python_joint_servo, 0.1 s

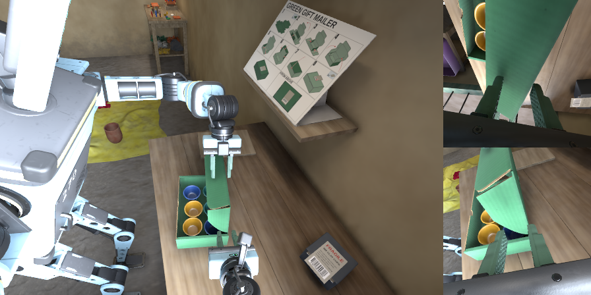R joints 114 56 -106 92 -29 51 -85, 526 -188 964, 1 85 -53, 100 -2 0, 30. L joints 106 19 -71 87 -87 83 -25, 526 -12 1021, -2 -43 -90, 100 -2 -1, 39. Torso joints 431. Base. Camera 445 -442 1553, 12 71 -69, 99 -11 6
right.servo_j([1.985, 0.979, -1.843, 1.599, -0.507, 0.890, -1.477])
right.gripper.move(0.030)
left.servo_j([1.851, 0.335, -1.244, 1.516, -1.525, 1.447, -0.430])
left.gripper.move(0.039)
torso.move(0.431)
base.move(0.000, 0.000, 0.000)

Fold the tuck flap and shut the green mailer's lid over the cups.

right.servo_j([1.927, 0.940, -1.819, 1.512, -0.481, 0.914, -1.538])
right.gripper.move(0.014)
left.servo_j([1.859, 0.336, -1.277, 1.584, -1.578, 1.445, -0.370])
